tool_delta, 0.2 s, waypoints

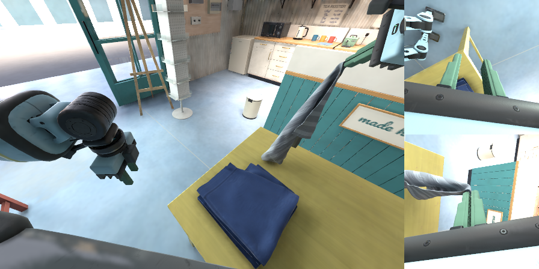R 401 101 397, 11 66 74, 23 -74 63, 2. L -209 356 210, 0 100 0, -3 0 100, 34. Base. Head 9 43. Camera 1366, 0 68 73, 100 0 0

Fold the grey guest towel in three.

R509528473492501495498 L500500500 B500500500
